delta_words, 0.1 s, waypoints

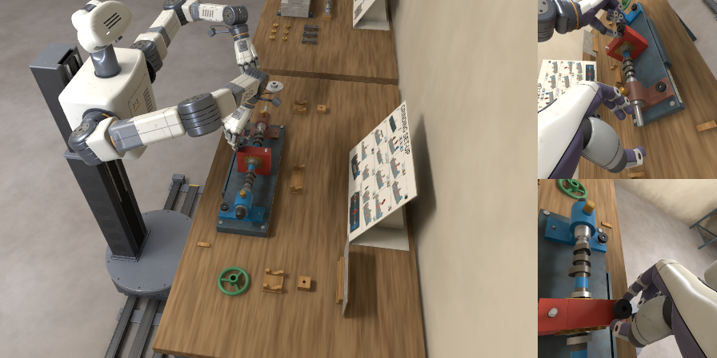R -97 992 1068, 0 100 0, -61 0 -79, 18, tips 17 23 125, 15 69 126, 7 44 72, -10 41 64, -21 40 58. L -76 938 1391, 26 97 3, -10 -1 100, 48, tips 15 -15 124, 24 -78 125, 6 -78 125, -10 -41 66, -22 -39 60. Base. Camera 1145, 0 74 68, 100 0 0

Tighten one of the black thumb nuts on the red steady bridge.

R right 0 close 3t485504500i514496500m500500499r500500500l500500499 L right 0 tipaway 0 open 1t500500500i500500500r500500500l500500500 B500500500
